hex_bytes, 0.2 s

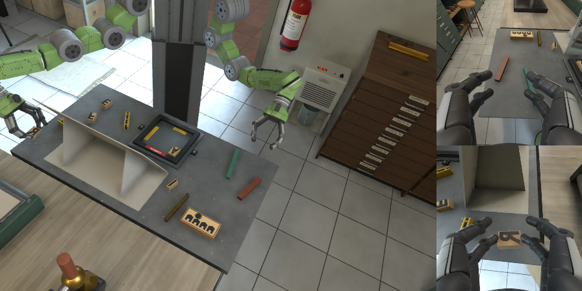R -548 930 830, 61 76 -22, -35 1 -94, 57, tips 18 -37 146, 18 37 146, -18 27 146, -18 -27 146. L 292 870 822, -35 60 -72, -90 0 44, 58, tips 18 37 147, 18 -37 147, -18 -37 146, -18 36 147. Base. Camera 1007, 10 74 67, 99 -14 0

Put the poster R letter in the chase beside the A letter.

7647E57878F05E36A58B28008008008008008008008008008008008008008008008008008008A1800800800800800800800800800800800800800800800
